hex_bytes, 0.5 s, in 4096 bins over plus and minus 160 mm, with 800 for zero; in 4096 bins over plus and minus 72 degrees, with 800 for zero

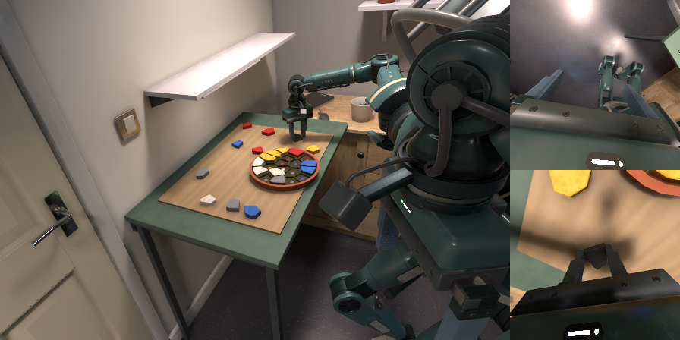R 117 595 1118, 0 100 0, -93 0 -36, 39. L 129 279 190, 0 100 0, -6 0 100, 110. Base. Camera 626, -5 55 83, 100 10 0

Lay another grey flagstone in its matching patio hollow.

82082071C7FF7FE837B4E800800800800800800000800800800
